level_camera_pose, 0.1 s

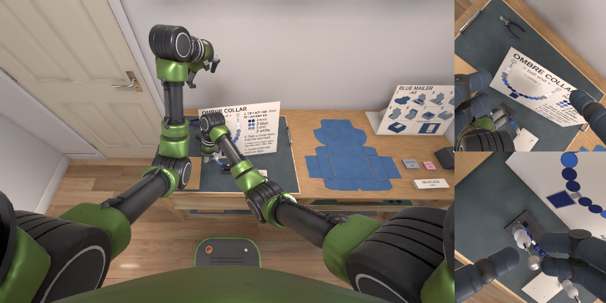R -60 788 439, 14 96 22, 52 -27 81, 16, tips 0 -18 130, 12 15 130, -12 16 130. L -89 440 565, -7 91 41, 82 -18 55, 72, tips 0 45 145, 12 -43 147, -12 -44 146. Base. Camera 1769, 0 87 50, 100 0 0
R485697360514596522552473581016t500500500i500500500m500500500 L478610391493591541582482555072t500500500i500500500m500500500 B500500500

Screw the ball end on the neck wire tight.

R485697360515596522553473581007t500505499i500495500m500496500
